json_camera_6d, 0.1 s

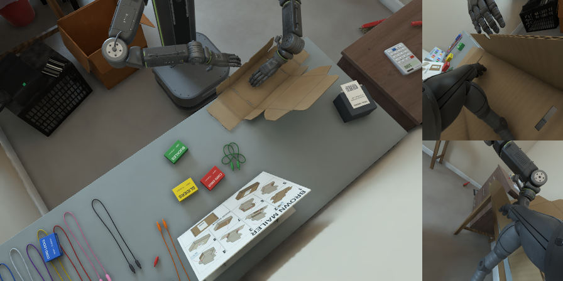R 54 -328 1311, 15 29 95, 95 -30 -7, 81, tips 12 -31 89, 18 110 90, 3 111 90, -12 111 88, -28 106 69. L 234 -290 1339, -3 35 93, 85 -48 21, 81, tips 13 31 88, 18 -110 90, 2 -110 91, -11 -111 87, -26 -105 69. Base. Camera 1939, 1 -33 -94
{"right": {"position": [0.054, -0.328, 1.311], "rotation": [-0.261, -0.911, 0.319, 0.953, -0.296, -0.065], "gripper": 0.081, "thumb": [0.012, -0.031, 0.089], "index": [0.018, 0.110, 0.090], "middle": [0.003, 0.111, 0.090], "ring": [-0.012, 0.111, 0.088], "little": [-0.028, 0.106, 0.069]}, "left": {"position": [0.234, -0.290, 1.339], "rotation": [-0.525, -0.802, 0.286, 0.850, -0.482, 0.212], "gripper": 0.081, "thumb": [0.013, 0.031, 0.088], "index": [0.018, -0.110, 0.090], "middle": [0.002, -0.110, 0.091], "ring": [-0.011, -0.111, 0.087], "little": [-0.026, -0.105, 0.069]}, "base": [0.000, 0.000, 0.000]}

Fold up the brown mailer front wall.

{"right": {"position": [0.050, -0.331, 1.298], "rotation": [-0.261, -0.911, 0.319, 0.953, -0.296, -0.065], "gripper": 0.081, "thumb": [0.012, -0.031, 0.089], "index": [0.018, 0.110, 0.090], "middle": [0.003, 0.111, 0.090], "ring": [-0.011, 0.111, 0.088], "little": [-0.027, 0.106, 0.070]}, "left": {"position": [0.234, -0.289, 1.347], "rotation": [-0.524, -0.805, 0.279, 0.851, -0.486, 0.198], "gripper": 0.081, "thumb": [0.016, 0.026, 0.093], "index": [0.019, -0.110, 0.089], "middle": [0.007, -0.100, 0.097], "ring": [-0.011, -0.111, 0.087], "little": [-0.026, -0.105, 0.069]}, "base": [0.000, 0.000, 0.000]}
